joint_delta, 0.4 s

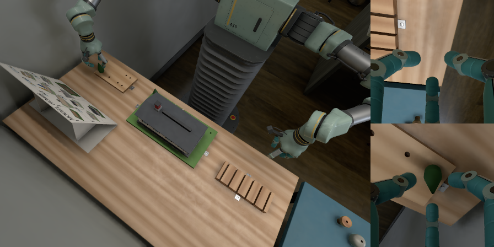R joints 96 62 -119 70 -102 82 -111, 502 -531 87, 0 0 -100, 5 -100 0, 46, tips 0 -31 147, 27 15 147, -27 16 147. L joints 114 65 -122 108 -111 93 -131, 443 386 180, 0 0 -100, -80 -61 0, 35, tips 0 26 146, 22 -13 146, -22 -13 146. Torso joints 388. Base. Camera 880 150 859, -42 -16 -89, -56 82 11

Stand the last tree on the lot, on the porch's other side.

R434485515475517438517491t500505500i496497500m504498500 L500500500500500500500501t500500500i500500500m500500499
